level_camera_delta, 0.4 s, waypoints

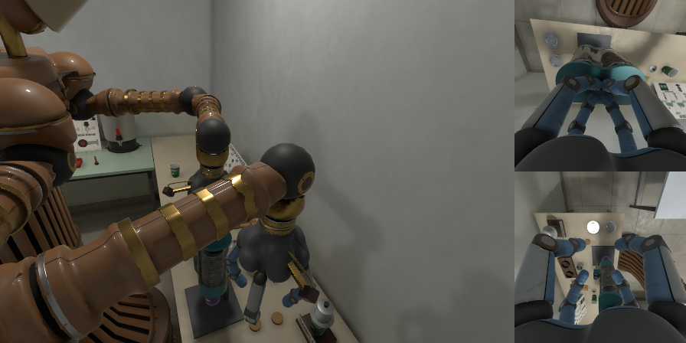R 59 450 302, 0 100 0, -93 0 36, 78, tips 0 -49 179, 49 0 179, 0 48 179, -49 0 179. L -93 492 543, -4 99 10, -96 -7 27, 11, tips 0 16 177, 14 4 176, -2 -15 177, -15 -4 176. Base. Camera 948, 5 50 87, 100 -10 0

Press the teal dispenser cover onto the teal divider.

R500500500500500500501t500500500i500500500m500500500r500500500 L499510499501501500489t497482488i479482486m516524483r521518486 B500500500
